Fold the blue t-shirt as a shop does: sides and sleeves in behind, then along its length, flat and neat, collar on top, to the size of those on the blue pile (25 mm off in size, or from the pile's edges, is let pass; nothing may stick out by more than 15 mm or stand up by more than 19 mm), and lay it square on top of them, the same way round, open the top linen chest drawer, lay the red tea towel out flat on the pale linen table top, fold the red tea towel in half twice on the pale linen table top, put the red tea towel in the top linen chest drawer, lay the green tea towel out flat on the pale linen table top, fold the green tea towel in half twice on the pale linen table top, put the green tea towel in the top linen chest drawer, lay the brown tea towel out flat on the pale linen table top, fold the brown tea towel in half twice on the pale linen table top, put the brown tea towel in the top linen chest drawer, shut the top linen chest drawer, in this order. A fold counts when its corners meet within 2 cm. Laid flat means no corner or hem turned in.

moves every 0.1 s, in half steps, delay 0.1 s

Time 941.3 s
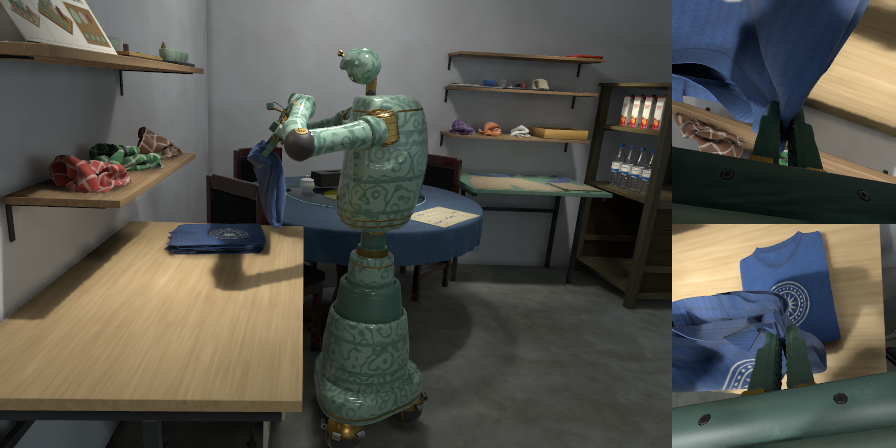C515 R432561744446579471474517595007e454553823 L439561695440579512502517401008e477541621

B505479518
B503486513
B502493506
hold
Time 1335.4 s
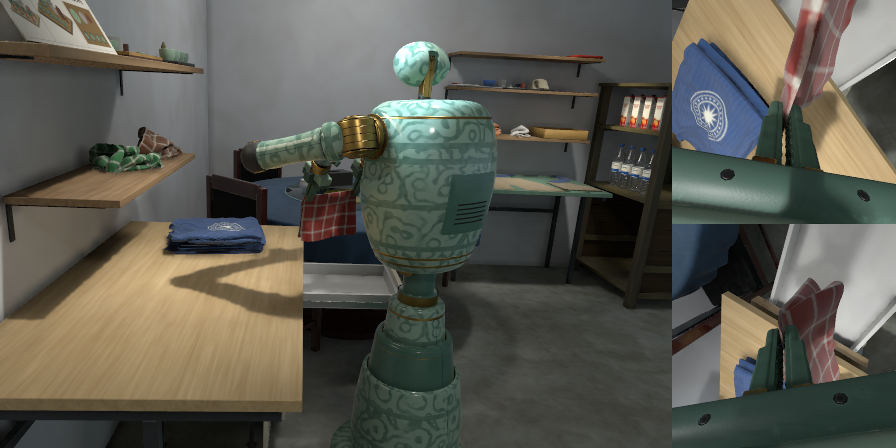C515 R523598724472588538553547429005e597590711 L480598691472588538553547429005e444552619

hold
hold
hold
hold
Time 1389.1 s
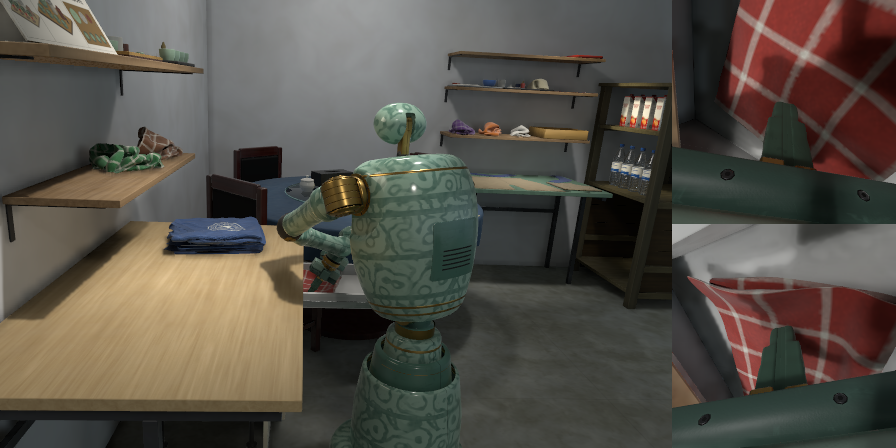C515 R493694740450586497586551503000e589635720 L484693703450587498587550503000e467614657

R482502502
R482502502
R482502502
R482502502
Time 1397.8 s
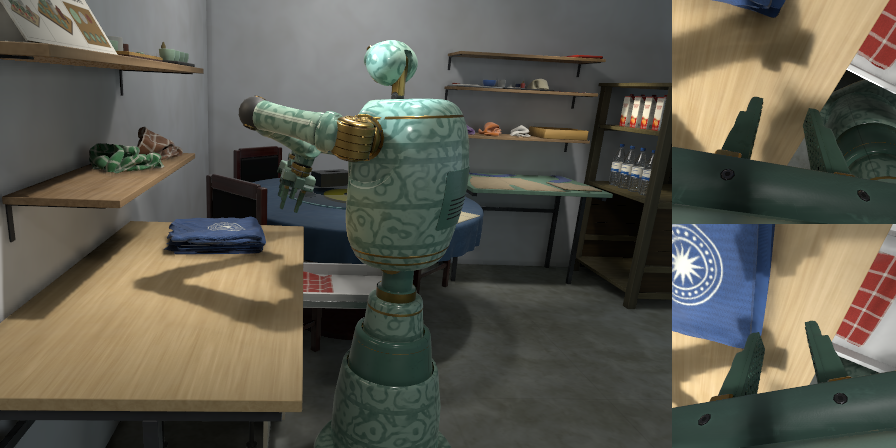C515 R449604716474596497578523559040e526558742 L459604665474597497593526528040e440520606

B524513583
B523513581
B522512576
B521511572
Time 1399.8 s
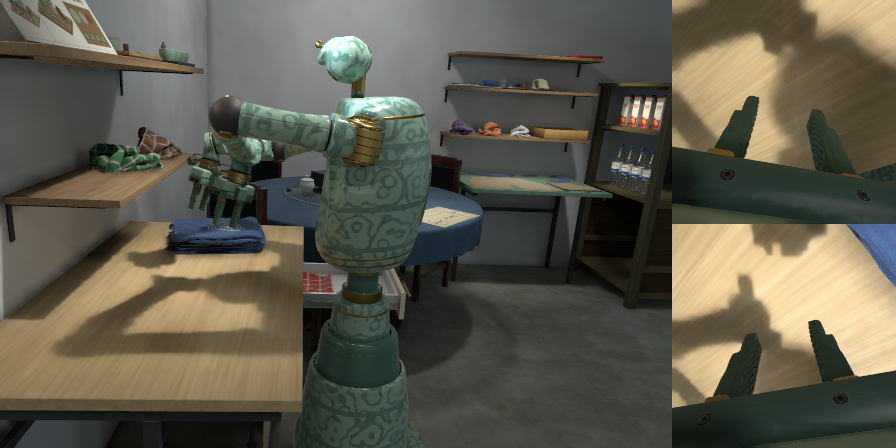C515 R394598649472595485533525591046e451556717 L421600604471595486570531564047e440518545

R509448520502492521500 L460466467495522520500
R503448520502492521503 L457464470495524520503
R503448520503492520500 L460464473495524520500
R502450518503492520503 L463464476495522520504
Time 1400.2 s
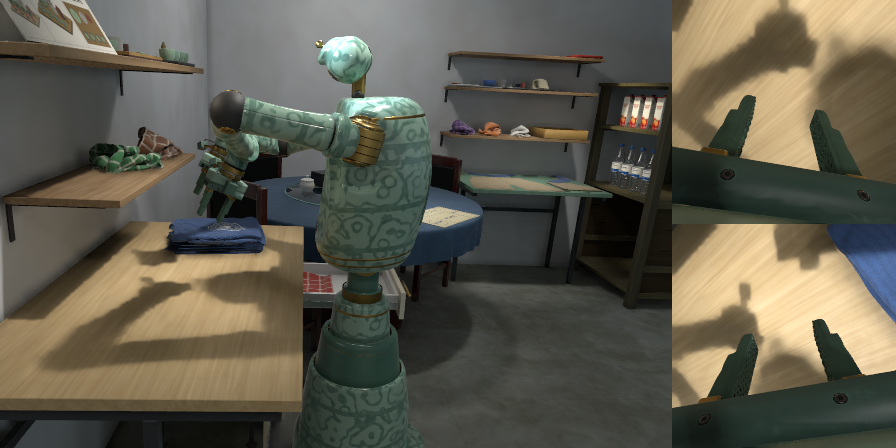C515 R395587653458589484523527593053e454552724 L412593598455589489575544550053e442515536

R499450518503492520500 L463464481495522520500
R498452520503492520504 L464464485495524520503
R498452520502492521500 L466462490495524520500
R498452520502494521500 L467462494495524520500
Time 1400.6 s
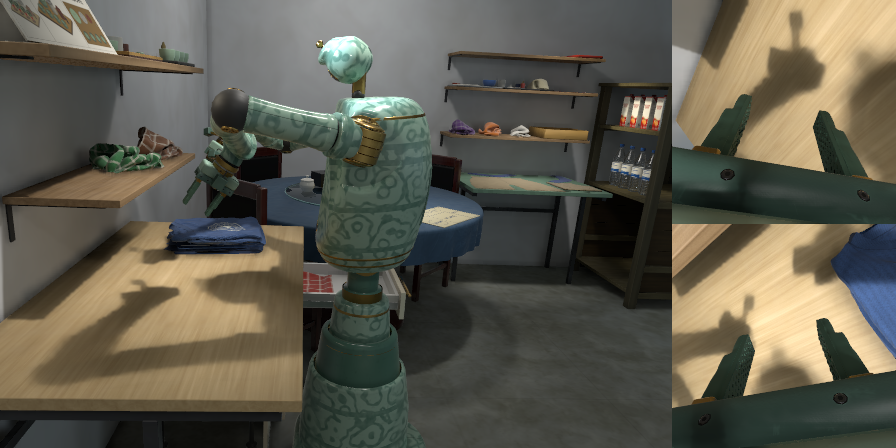C515 R395577657446583483513528595060e458549729 L404586594442581495575556535060e445515529

R495452520508496521500 L469462498495522523500
R491452521512496519503 L469460501496522524500
R484454523513498521500 L470460502496522524500
R478452523513498521500 L469458501495522523500
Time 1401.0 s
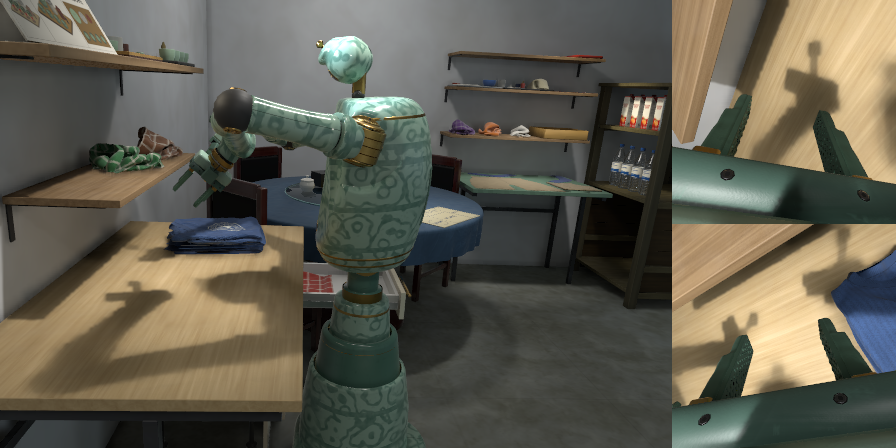C515 R393567662435575486506524597063e459546732 L397577593429571503569569520060e447515524

R474454522513498521500 L472460504495522523500
R469454523513498521503 L472458504496522524500
R465456522513498521500 L475458503496522524500
R460454522513498521500 L475458503496522524500
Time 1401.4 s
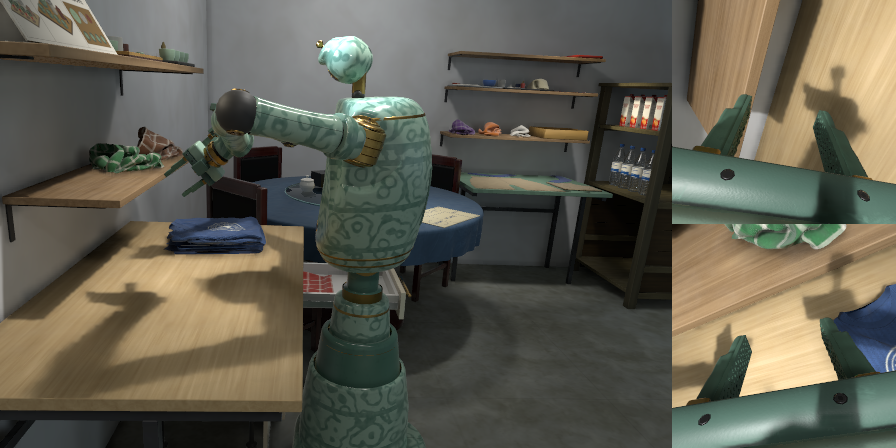C515 R387557667425565492501515599066e459544732 L391569594420558513559580507060e450515519

R457454522513498521500 L476458502498522523500
R454454522512498522504 L477456503498522523500
R452454521513498524500 L477454503495522523500
R454458520513498521500 L480456503495522523500
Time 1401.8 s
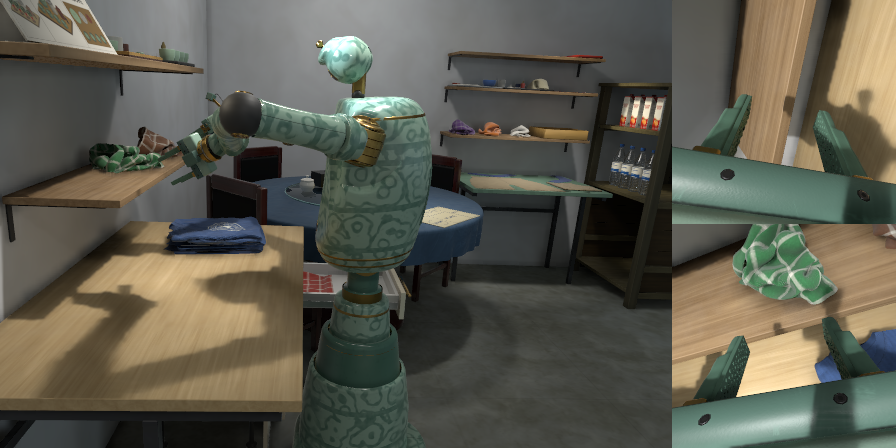C515 R377548671416554496498505600070e459543732 L385560595414545525545589497060e453516514

R471474513507500513500 L482456505496522524500e515500478
R489490506503500506500 L484458502498520523500e514500483
L492472500498514514500
hold
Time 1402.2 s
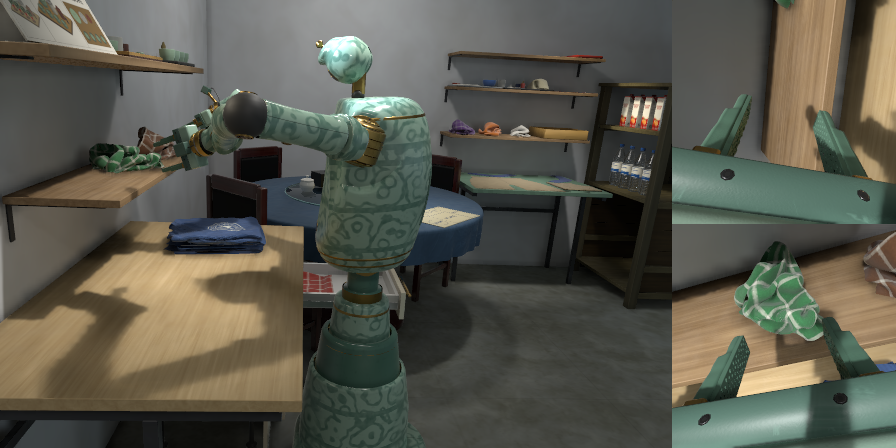C515 R371543674412547498497499600070e458543731 L382551596413532537529595488060e455515510

R503500500 L501498501
hold
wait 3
R501498499 L501500499
hold
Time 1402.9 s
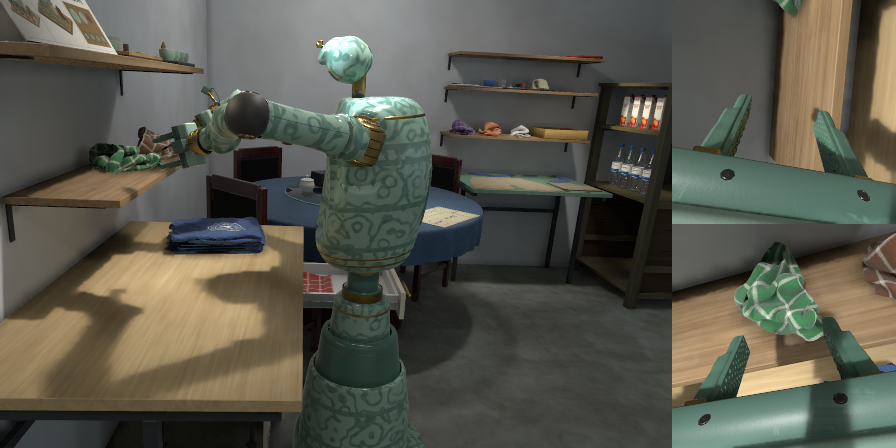C515 R372543674412547498497500600070e458543731 L381551596413531538528595487060e456516510

hold
hold
R486514506498500496497
R472528512500500492500
R466534515500500489497
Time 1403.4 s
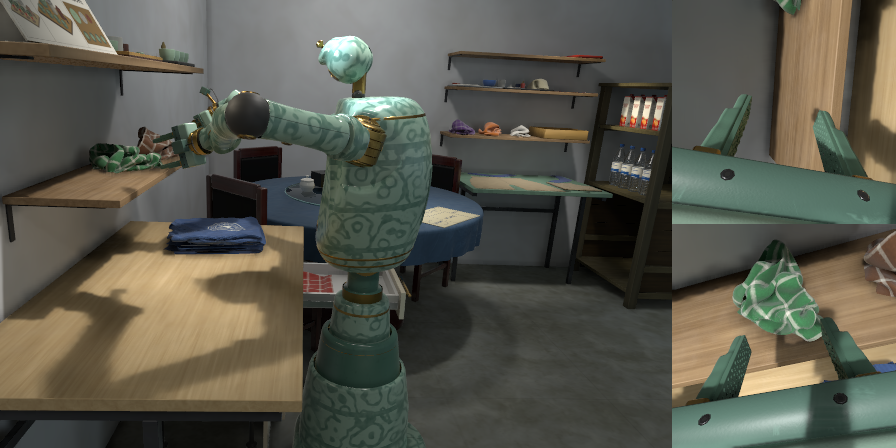C515 R369546675413550498498500600067e457543730 L382551596413531538528595487060e456516510

R468532514500500489494
R469532512500500489500
R469532515500500489497
R468532516501500487500
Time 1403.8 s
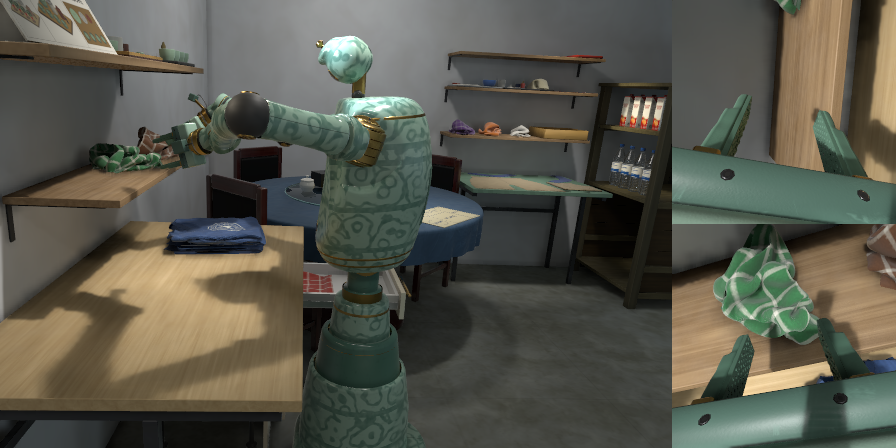C515 R362554678418557498498500600058e455544728 L382551595413531538528595487060e456516510

R468532514501500490500
R468528508500500494500
R469526501
R467524499
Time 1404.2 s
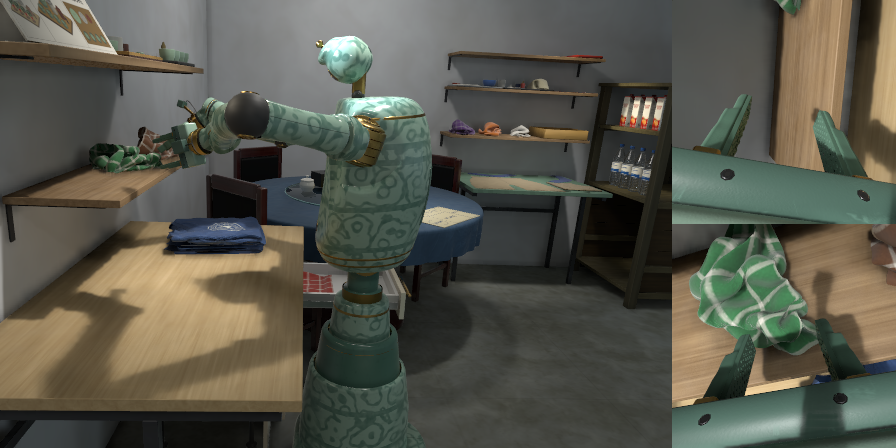C515 R355560680421562498498500600058e453545724 L381551596413531538528595487060e456516510

R467524499
R467524499
R470522499
R482514499
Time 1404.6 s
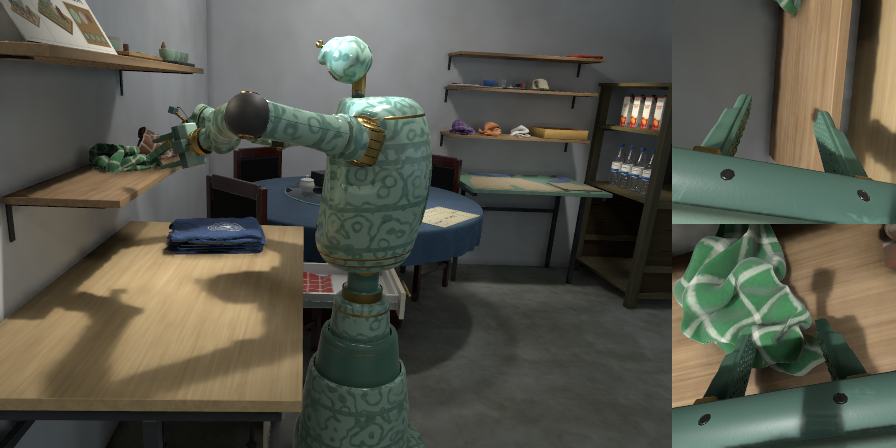C515 R347566679422562498497500600058e450547719 L381551596413531538528595487060e456516510

hold
hold
R503498500501500501480
hold
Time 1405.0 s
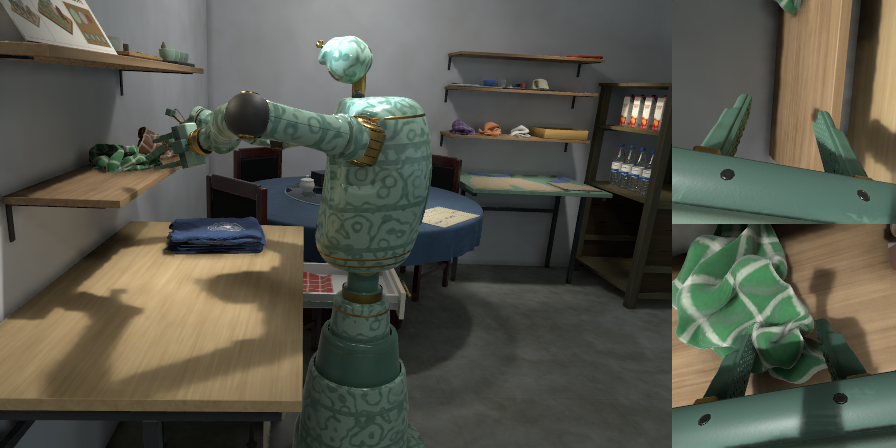C515 R347566679421561498497500600044e450547719 L382551596413531538528595487060e456516510

R501500501500500500500
hold
hold
R501498499500500500490
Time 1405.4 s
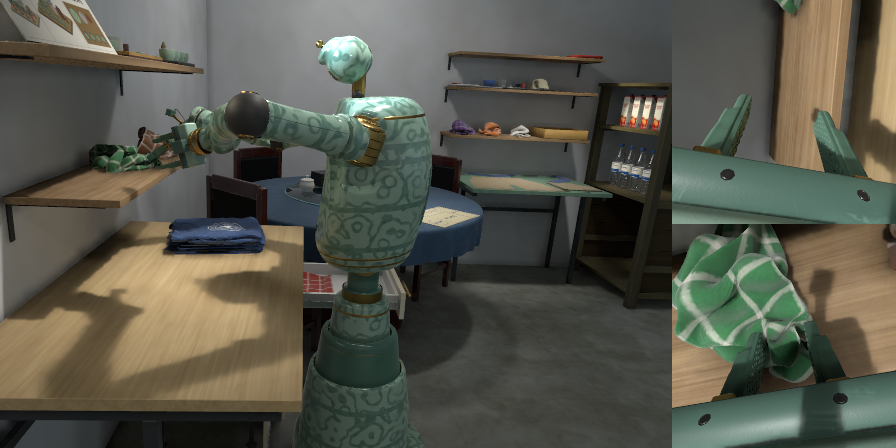C515 R347566680421562498497500600038e450547719 L382551596413531538528595487060e456516510

R501498499500500500490
R500498500500500500490
hold
hold
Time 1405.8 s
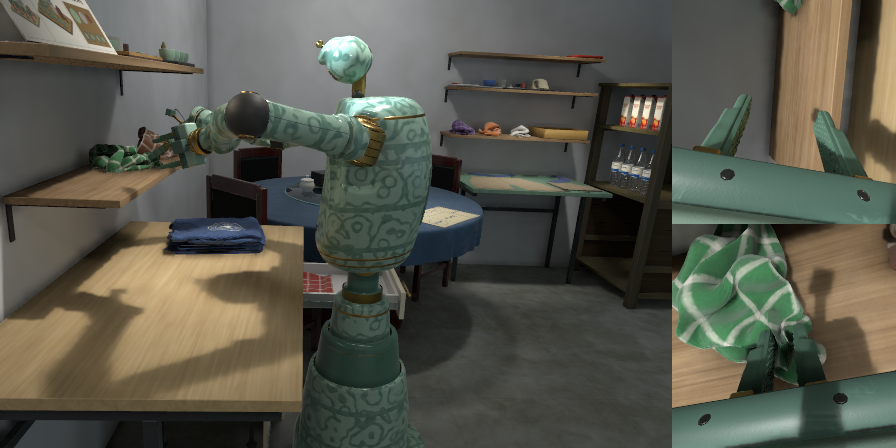C515 R347566680421562498497500600018e450547719 L381551596413531538528595487060e456516510

hold
R501498499500500500491
R501498499500500500491
R503498500500500500495
R501500501500500500495
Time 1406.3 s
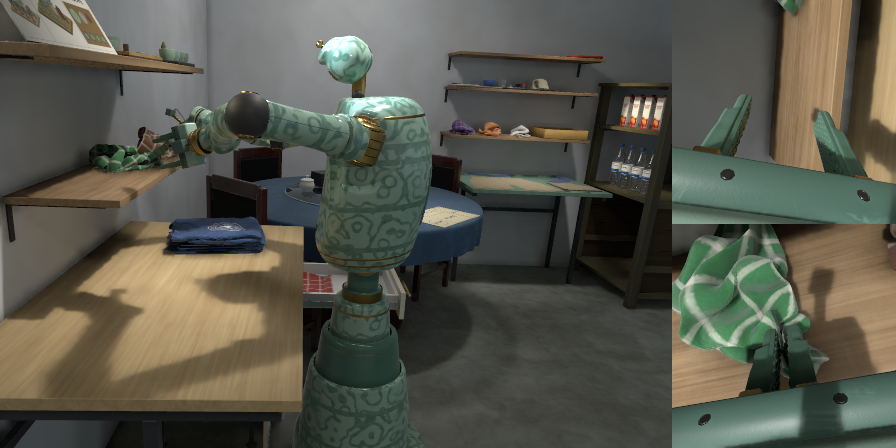C515 R347566679421562498497500600004e450547719 L381551595413531538528595487060e456516510

R501500501
hold
hold
R500498500500500500490
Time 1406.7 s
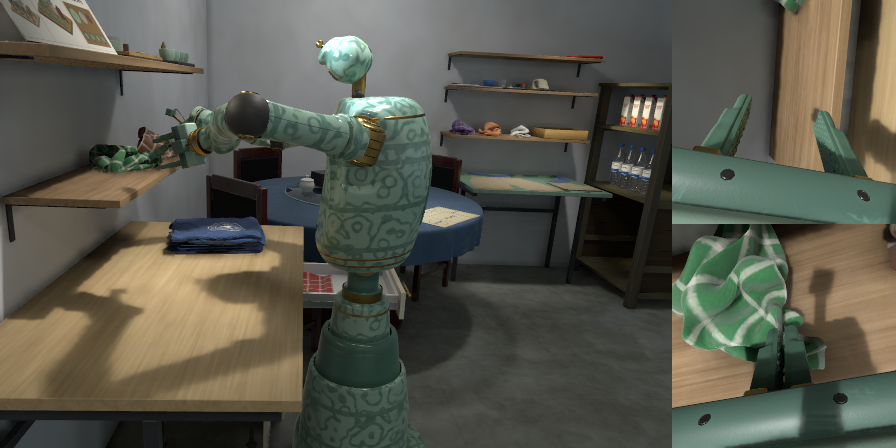C515 R347566679421562498497500600004e450547719 L381551596413531538528595487060e456516510

hold
hold
hold
R507478498500500503500 L504504490
R513456498500500506500 L508510477500498500500
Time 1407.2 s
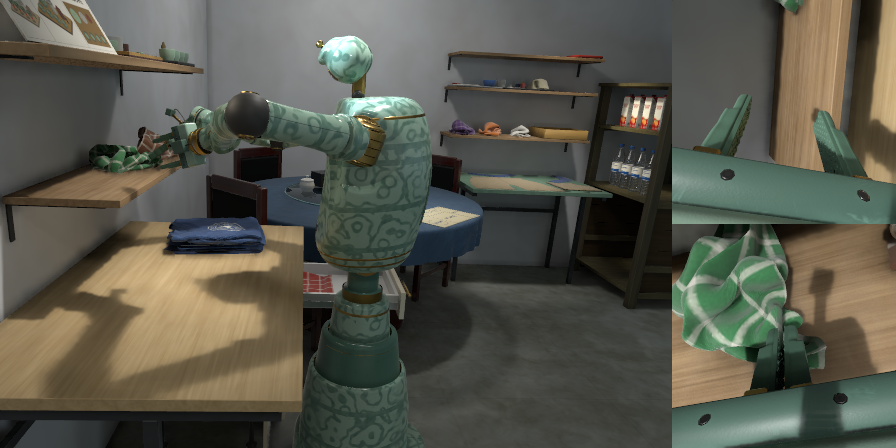C515 R347565679421561498497500600004e450547719 L382551595413531538529595487060e456516509

R518446498499500507500 L511512471
R521444495499500507500 L511512471501498501500
R522446494502500507500 L509514473
R524448492502500507500 L509514473500498500500
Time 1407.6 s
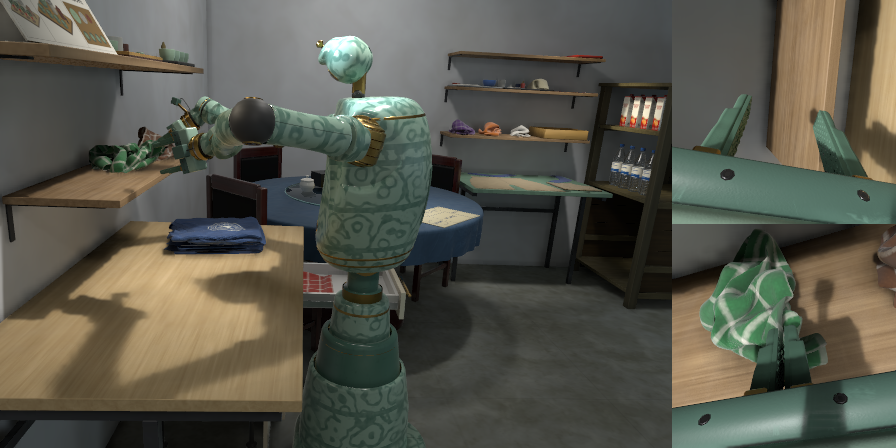C515 R351553679418557498497500600004e451544722 L384554589412530537528595488060e460519504

R525446491499500507500 L509512473
R529444489499500507500 L511512474500498500500
R535444486499498507500 L511512474500498500500
R539444479497496509500 L509512473
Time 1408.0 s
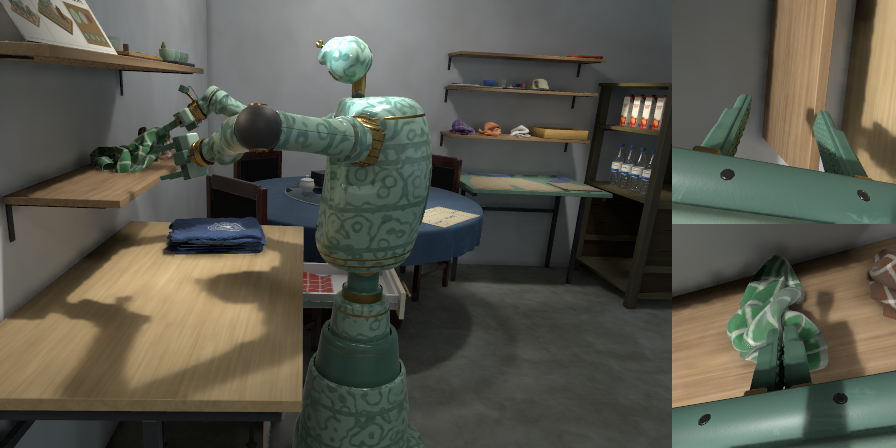C515 R357542676415552497497500600004e452540725 L386557583412531536528595489060e463521500

R545444471497494509500 L509512473500498500500
R551440463496494510500 L511514471
R556440459496494510500 L511512471500498500500e521504481
R558442453496494507500 L509512473e518500487
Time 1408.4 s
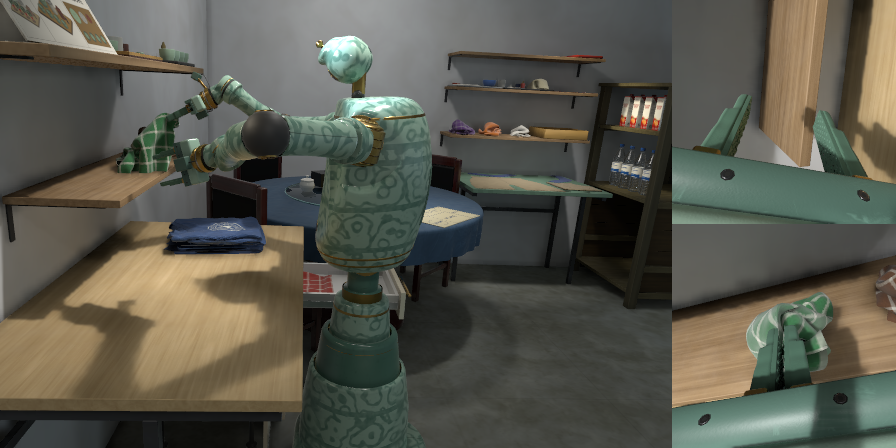C515 R367530669411546492492502600004e453537726 L388560577411531535529595489060e468523496

R558442448496494507500 L509512473500498500500e519506485
R555442445497492509500 L509512473
R552446445497492509500 L511516471500498500500
R547446448497494509500 L509514473
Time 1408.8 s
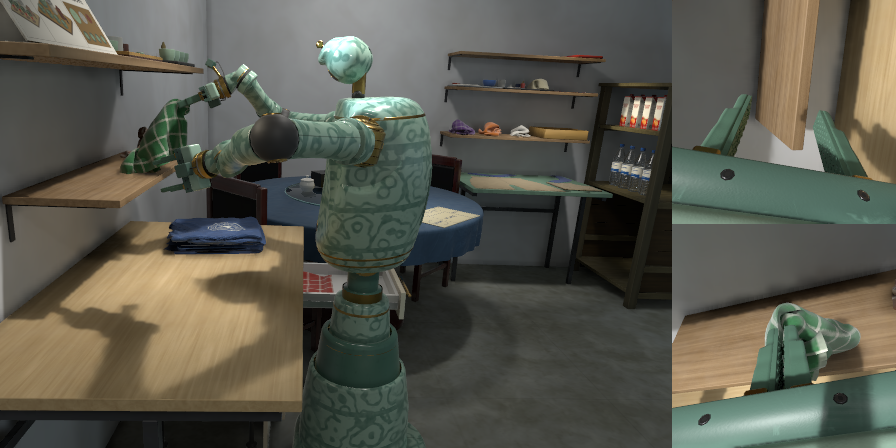C515 R379518658409540487487504599004e451531724 L389563572411531534529595489060e472525493

R540448449497494509500 L509514473500498500500
R537450450499492507500 L509512473
R534452450500492506500 L509512473500498500500
R534454450502492507500 L509512473
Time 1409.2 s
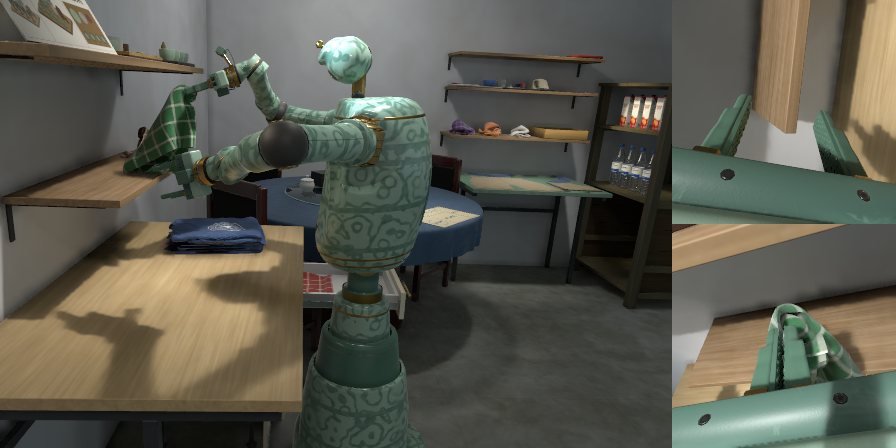C515 R386507647408535482482504598004e448525719 L391566566411531533529595490060e477528489

R531454450502492507500 L509512473500498500500
R530454448502492507500 L509512473500498500500
R527456446500492506500 L509512473
R525458444500492506500 L511514471500498500500
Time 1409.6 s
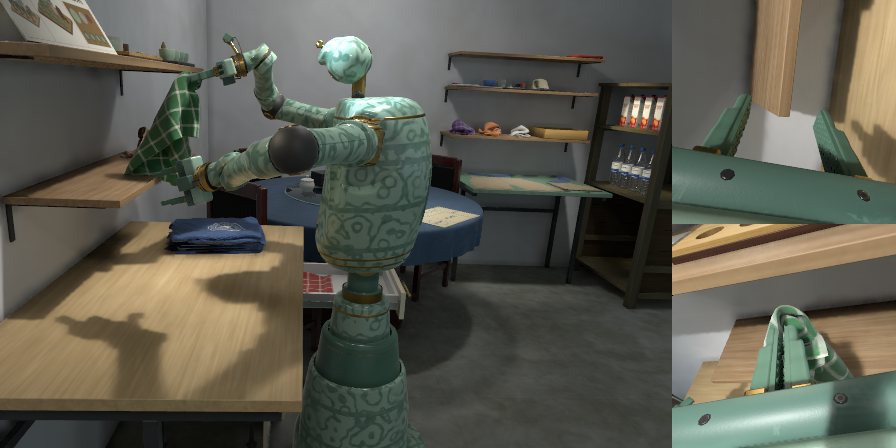C515 R393498636408531477477502597004e445517711 L393568560410531532529595490060e482530487

R523460444502492507500 L509514473
R520462447502492507500 L509512476500498500500
R512476467 L507506484
hold
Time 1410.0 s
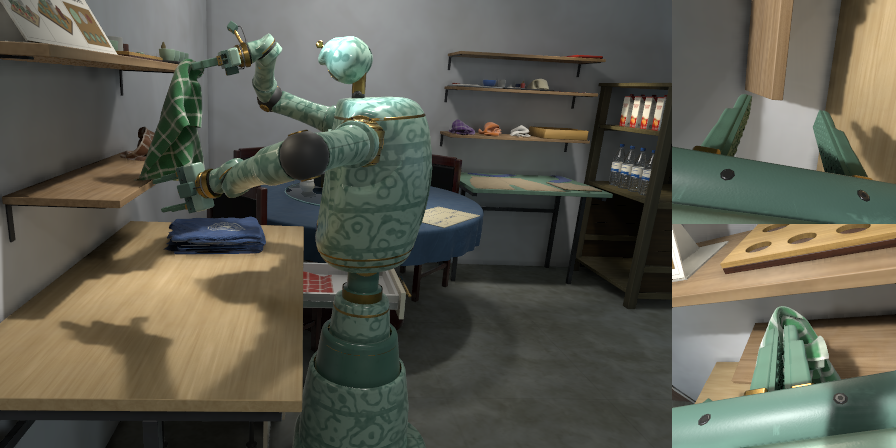C515 R396491626408528473472500596004e443511703 L395571555410531530529595490060e487531485

hold
hold
hold
hold
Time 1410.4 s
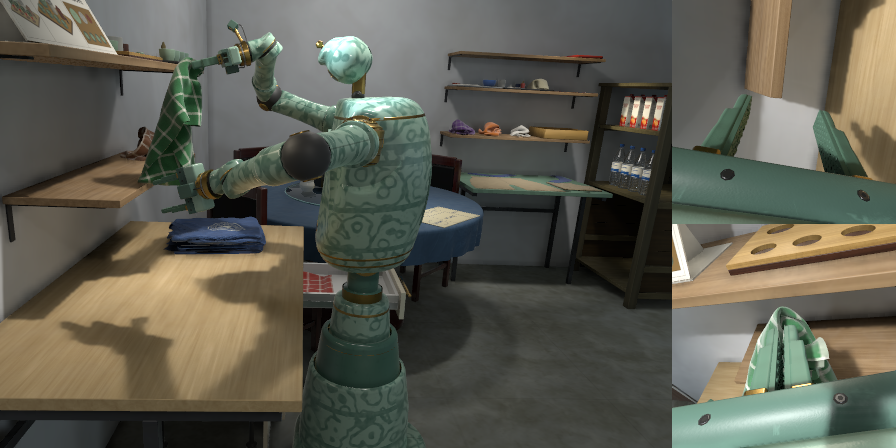C515 R396491626408528473472500596004e443511703 L395571555410531530529595490060e487531485

hold
B500504500
B500510500
B499516501
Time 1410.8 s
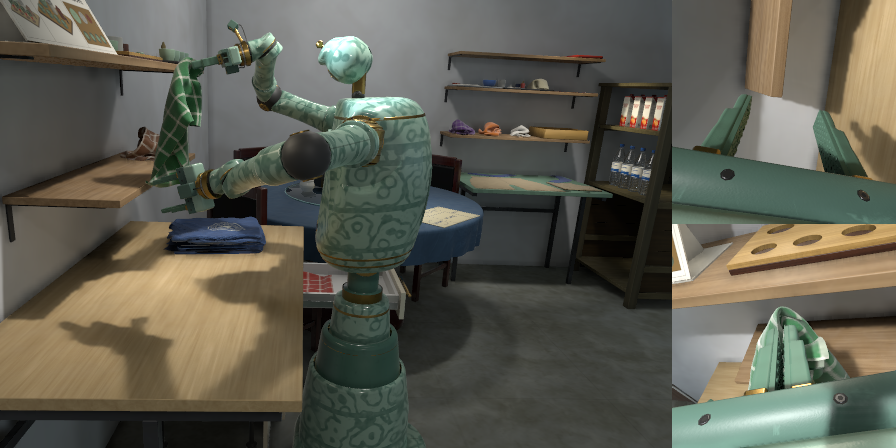C515 R396491625408527473472500596004e443511702 L395571554410531530529595490060e487531483

B499523501
B499530501
B499535500
B498540501
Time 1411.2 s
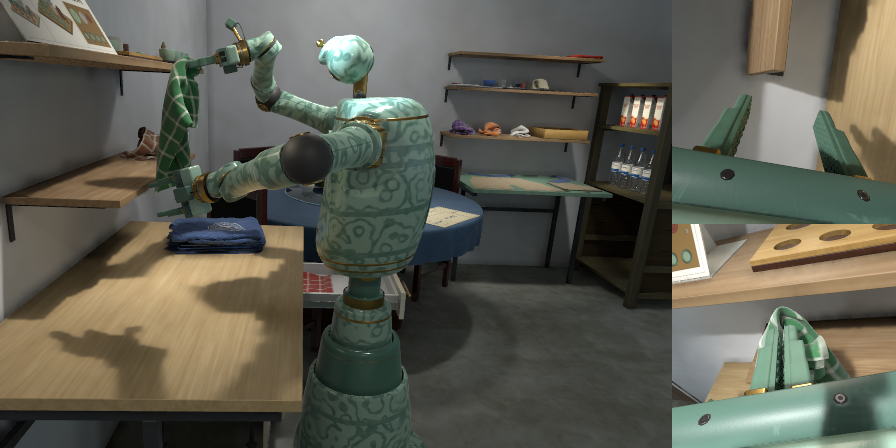C515 R397491612408528473472500596004e444511689 L396571541410531530529595490060e488531471

B498545501
B498549501
B498551501
B498553501
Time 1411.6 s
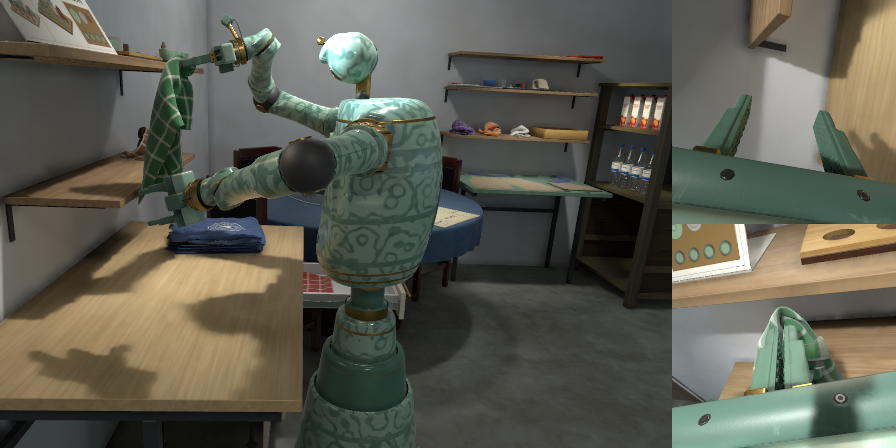C515 R398491591408528473471500596004e445511669 L397571520410531530529595491060e489531450

B498554501
B498553501
B498552501
B498549501
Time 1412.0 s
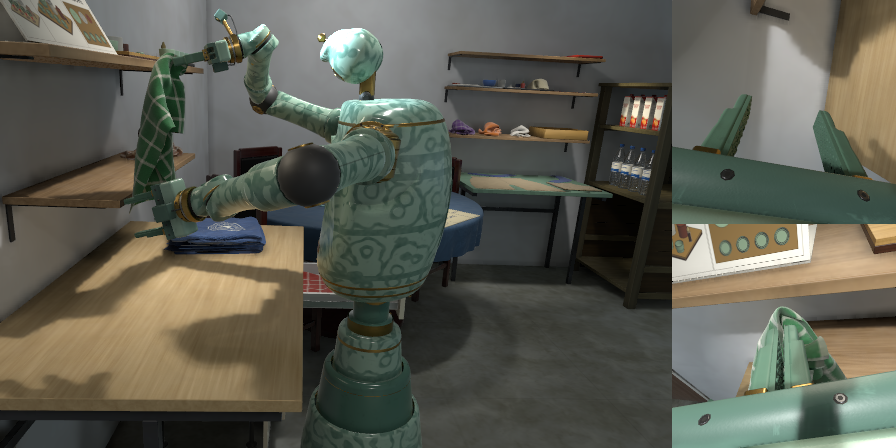C515 R399491568408528472471500596004e445511646 L398571497410531530529595491060e491531428

B498547501
B498543501
B499538501
B499532501
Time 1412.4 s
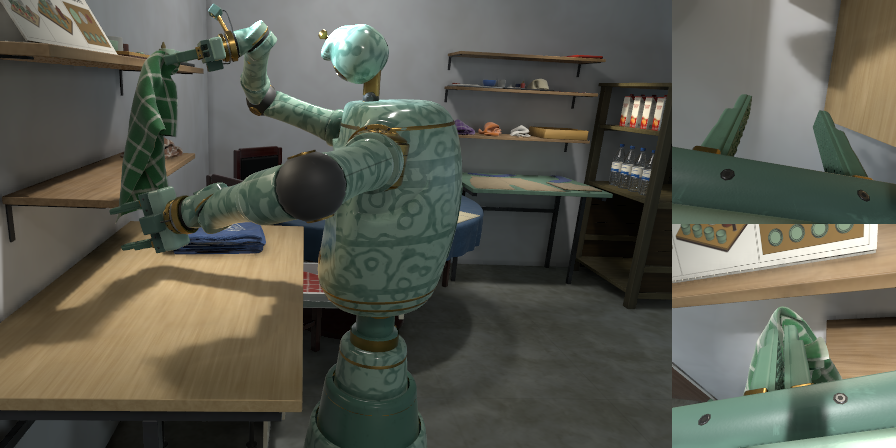C515 R400491549408528472471500596004e446511628 L400571478409531529529595491060e492531409

B499526500
B499520500
B499513500
hold
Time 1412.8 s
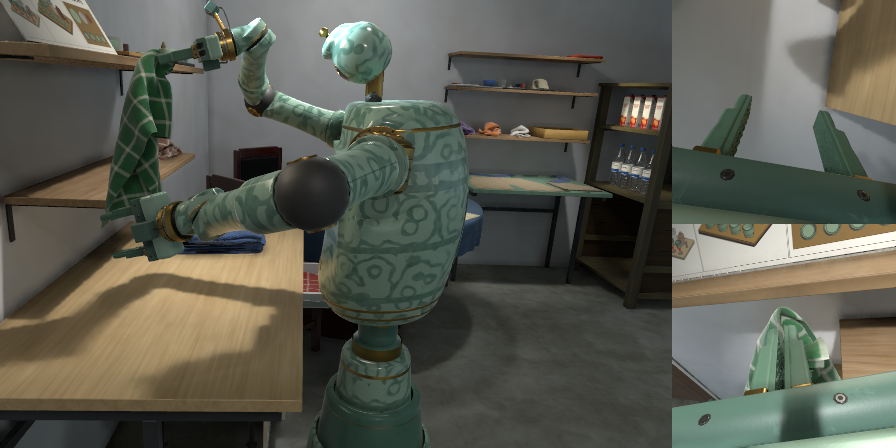C515 R401491540408528472471500596004e447511619 L400571469409531529529595491060e493531400

hold
hold
hold
hold
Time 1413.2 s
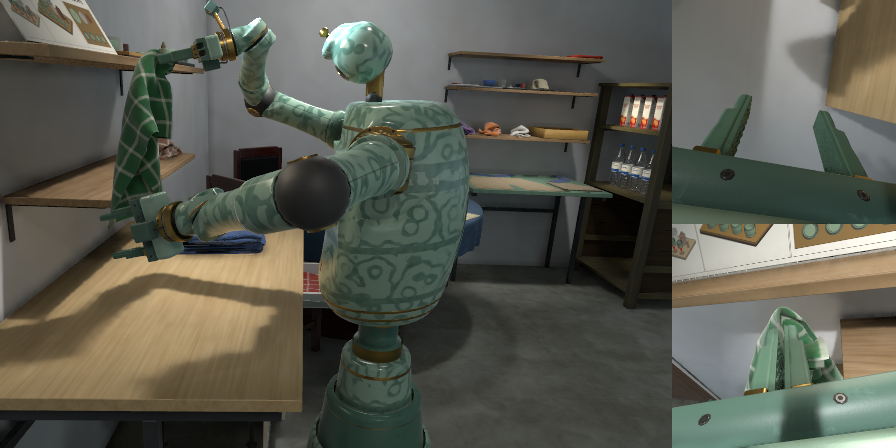C515 R401491541408528472471500596004e447511619 L400571470409531529529595491060e493531400

hold
hold
hold
hold
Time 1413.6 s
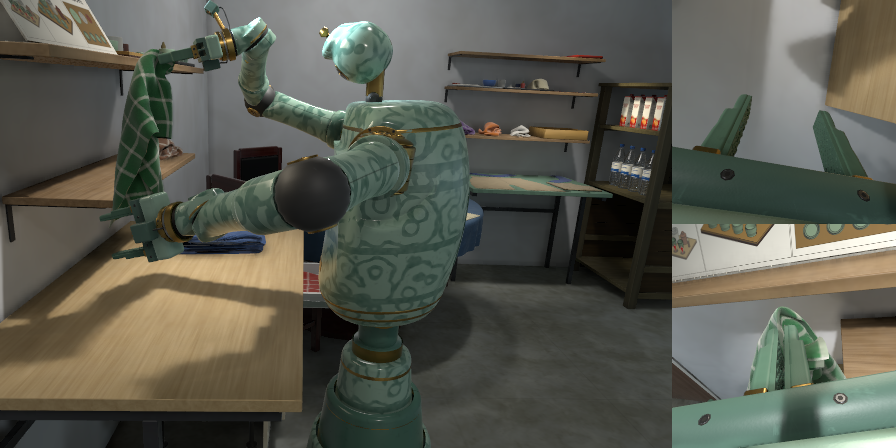C515 R401491541408528472471500596004e447511618 L400571470409531529529595491060e493531400

hold
hold
hold
hold
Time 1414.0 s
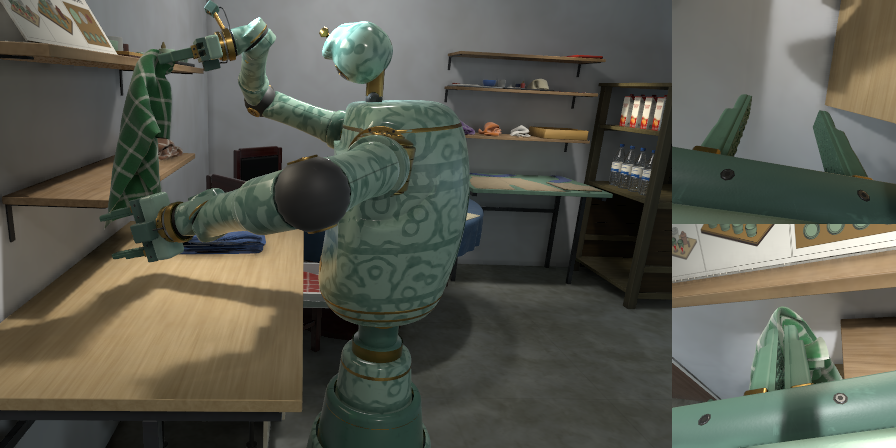C515 R401491540408528472471500596004e447511619 L400571470409531529529595491060e493531400

hold
hold
hold
hold
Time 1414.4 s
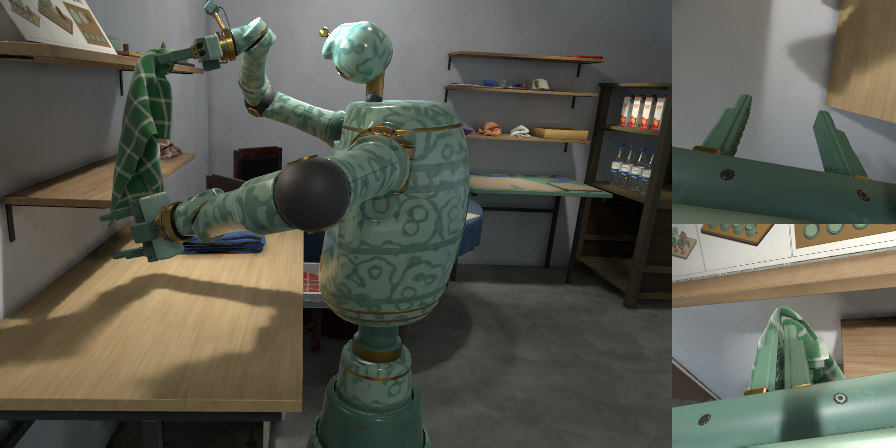C515 R401491540408528472471500596004e447511619 L400571470409531529529595491060e493531400

hold
hold
hold
hold
